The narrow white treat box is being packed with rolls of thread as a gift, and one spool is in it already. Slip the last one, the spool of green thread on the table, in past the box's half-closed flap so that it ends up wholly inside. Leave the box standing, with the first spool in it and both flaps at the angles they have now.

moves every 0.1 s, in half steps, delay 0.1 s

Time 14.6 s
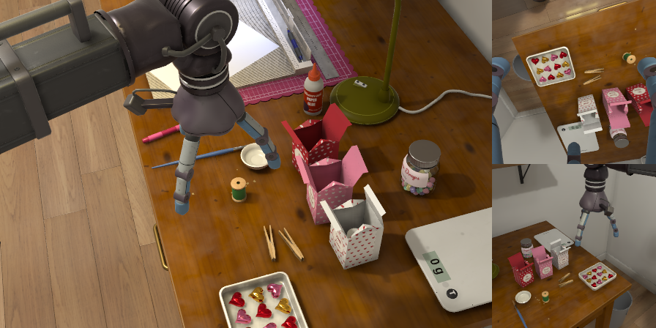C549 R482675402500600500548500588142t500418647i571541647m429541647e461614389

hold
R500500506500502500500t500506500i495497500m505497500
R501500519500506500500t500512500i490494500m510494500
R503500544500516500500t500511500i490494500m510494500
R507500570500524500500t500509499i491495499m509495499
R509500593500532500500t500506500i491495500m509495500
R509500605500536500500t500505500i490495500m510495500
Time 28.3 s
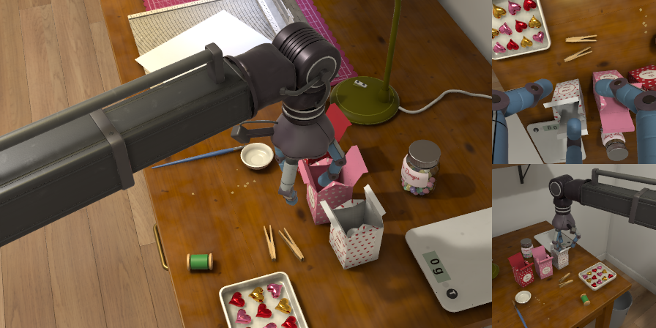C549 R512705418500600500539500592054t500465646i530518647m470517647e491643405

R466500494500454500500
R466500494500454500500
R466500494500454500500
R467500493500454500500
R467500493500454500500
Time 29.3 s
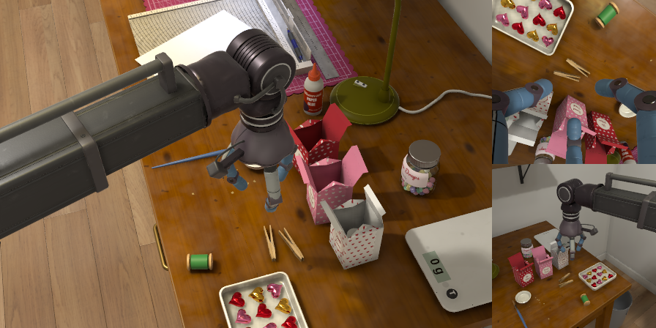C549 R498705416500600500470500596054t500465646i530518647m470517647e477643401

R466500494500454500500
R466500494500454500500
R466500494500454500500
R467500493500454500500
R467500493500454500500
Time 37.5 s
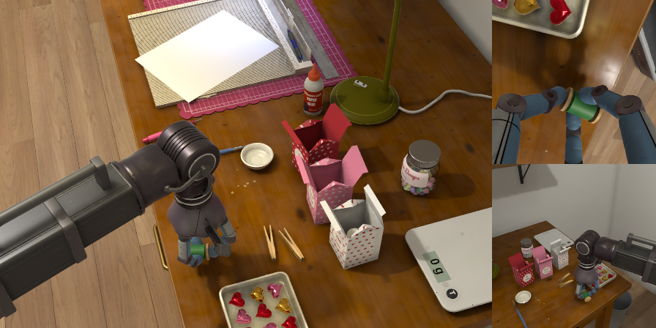C549 R472740411500600500400500500017t500482646i513507646m485508646e452679395

R451498512501498485500
R444496515501498474500i489496495
R455492517501498463500
R478486515501498457500
R502480512500500455500
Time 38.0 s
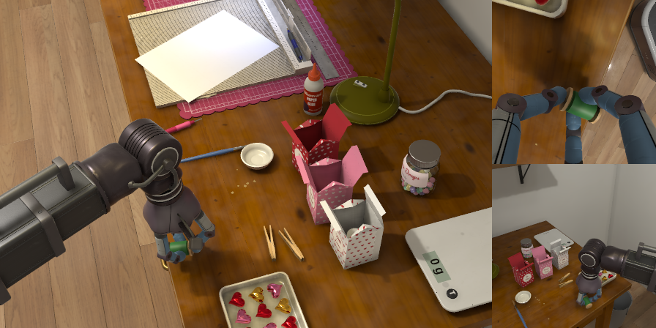C549 R464740413513599500401513499017t500482646i513507646m485508646e438679396

R515474512500500455500
R521468511500500455500
R524462512502498454500
R527456509502498454500
R527450509502498454500
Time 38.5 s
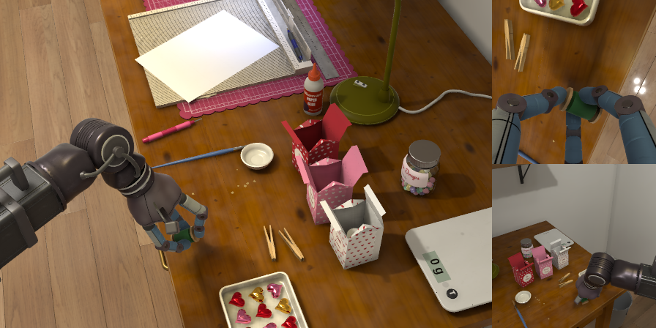C549 R467734416545589500411545499017t500482646i513507646m485508646e423679396

R526446507500500455500
R525440510500500455500
R522436509502500454500
R520430508502498454500
R515426507502498454500
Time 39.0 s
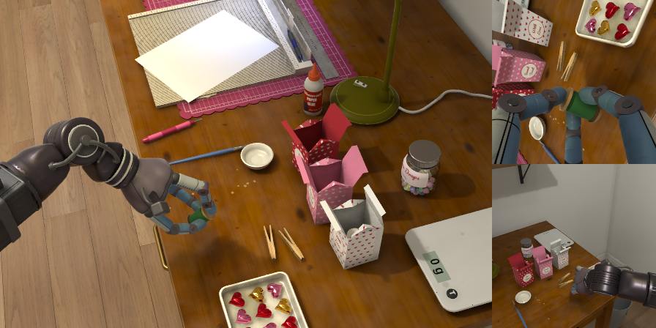C549 R473722418572570501430572499017t500482646i513507646m485508646e414679397

R514422508500500455500
R509422507501500457500
R507424506502500459500
R502432506501498463500
R500444504501500470500
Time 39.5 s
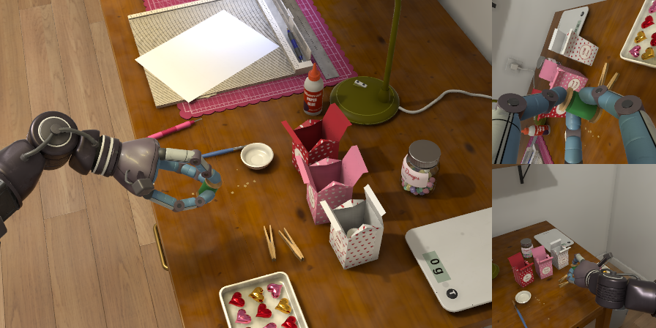C549 R477705419590543502457590499017t500482646i513507646m485508646e407679397

R499458503501500478500
R498472501501500487500
hold
R500494500
R500498500499500498500
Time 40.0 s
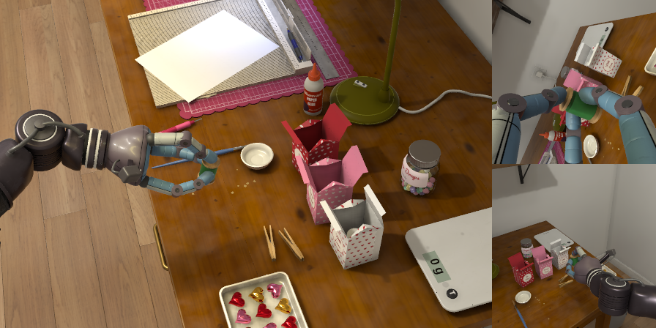C549 R477696420596528503472596500017t500482646i513507646m485508646e404679397

hold
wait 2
R500506500
R500516500e501516502
R500530500i489497495m512495494e501530502
R500544500e501542502
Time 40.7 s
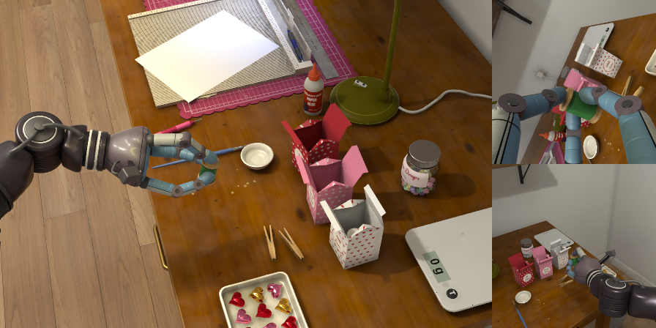C549 R477697420596527503473596499017t500482646i513507646m485508646e404680397

R500556500e503552501
R500568500e503556501
R500570500e503556501
R500566500e503556501
R500564500e503556501
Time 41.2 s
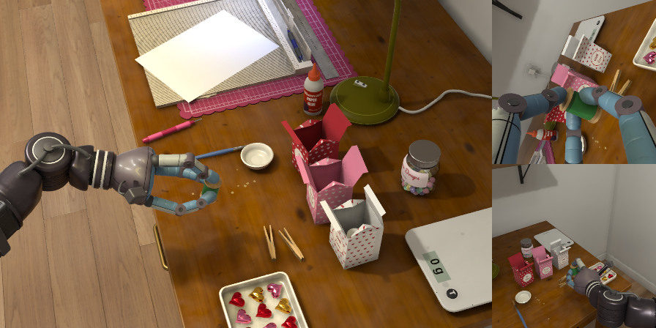C549 R477710420596529503471596499017t500483646i513508646m485508646e404691397

R500562500e502556499
R500562500e500556500
R500562500e502556499
R500562500e500556500
R500562500e500556500
